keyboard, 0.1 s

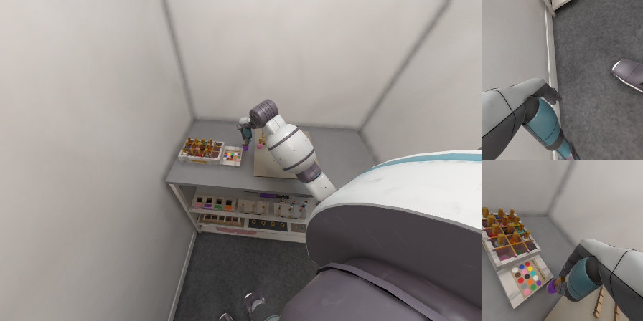R 27 558 635, 1 100 1, -34 -1 94, 0, tips 22 45 153, 24 75 154, 9 54 84. L -334 1268 -234, 4 84 -54, 37 -51 -78, 119, tips 22 14 152, 30 -130 154, 6 -130 154. Base. Head -32 49. Camera 1540, 0 75 66, 100 0 0

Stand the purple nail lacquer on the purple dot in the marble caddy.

R> a21 r2 w7 q2 middle 0 0 -1
